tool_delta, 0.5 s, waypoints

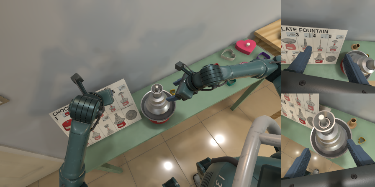R 69 598 351, -52 82 24, 43 1 90, 78. L -218 491 288, -17 77 62, 96 -1 27, 68. Base. Camera 918, -11 86 50, 99 13 0

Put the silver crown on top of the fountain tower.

R475500462500500500500 L500500500 B500500500
